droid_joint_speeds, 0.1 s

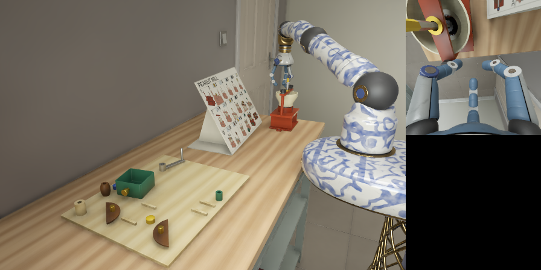R joints 42 64 -39 32 36 91 -26, 454 -499 187, 1 1 -100, 81 -59 1, 41, tips 0 -32 147, 23 14 146, -23 13 146. Torso joints 582. Base. Camera 82 967 475, 46 -82 -35, -88 -48 -2

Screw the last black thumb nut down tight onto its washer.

[-0.24, -0.36, -0.06, 0.86, -0.11, -0.35, -0.29, 0.75, 0.000, 0.015, 0.002, 0.000, 0.000, 0.000, 0.000, 0.000, 0.000, 0.000, -0.002, -0.006, -0.03]
